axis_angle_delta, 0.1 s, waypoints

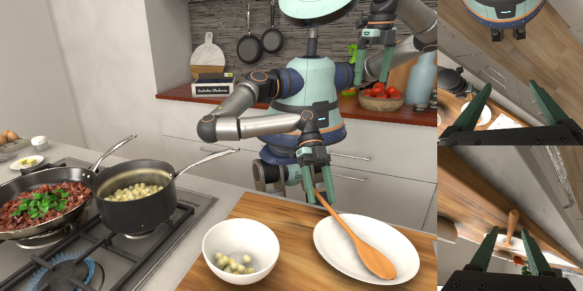R 503 -249 68, 68 -18 -71, 7 98 -18, 48. L 348 -3 325, 0 0 -100, 0 100 0, 80. Camera 998 -657 501, -88 25 -41, 29 96 -5

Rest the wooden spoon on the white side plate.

right position: -0.3 0.0 0.9; rotation: -0.10 0.98 -0.20 0.4; gripper: 5.6
left position: 0.0 0.0 0.0
